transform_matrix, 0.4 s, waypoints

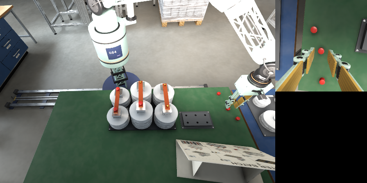R 853 587 59, 0 0 -100, -34 -94 0, 42. Base. Camera 1078 -78 852, -56 14 -82, 32 94 -6
matrix: 0.942 -0.337 0.004 0.853 -0.337 -0.942 -0.002 0.587 0.004 0.001 -1.000 0.059; gripper: 0.042
base: 0.000 0.000 0.000

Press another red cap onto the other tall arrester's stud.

matrix: 0.941 -0.337 0.003 0.853 -0.337 -0.941 -0.001 0.587 0.003 0.000 -1.000 0.022
